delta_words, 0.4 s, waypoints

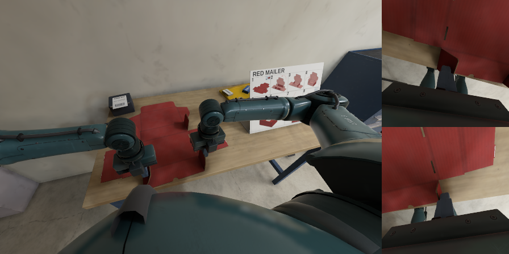R 57 435 274, 1 100 1, 95 -1 31, 0. L -163 435 194, 0 100 -1, 95 0 33, 0. Base. Head -19 46. Camera 498, 0 72 69, 100 0 0

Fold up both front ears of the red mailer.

R left 36 down 30 near 12 tipaway 0 open 1 L right 35 down 29 away 12 tipaway 0 open 1
